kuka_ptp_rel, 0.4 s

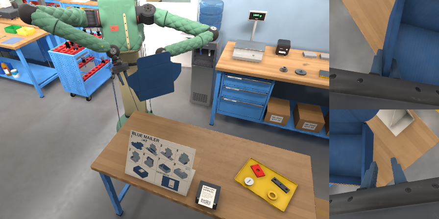R joints 115 27 -124 119 68 -47 73, 719 22 447, 43 24 -87, 49 -87 0, 30. L joints 60 65 -72 132 44 -85 81, 658 314 363, 49 13 -86, 27 -96 0, 9. Torso joints 924. Base. Camera 1924 143 1212, -75 8 -65, 14 99 -4

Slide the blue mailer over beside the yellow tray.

R: PTP_REL {A1 -0.02, A2 -0.12, A3 0.02, A4 -0.08, A5 0.05, A6 -0.03, A7 0.01}
L: PTP_REL {A1 -0.03, A2 0.09, A3 0.01, A4 -0.05, A5 0.03, A6 0.14, A7 -0.06}
L: GRIP(0.0)
SET_base({forward 26.6, left 73.1, turn_left -3.08})
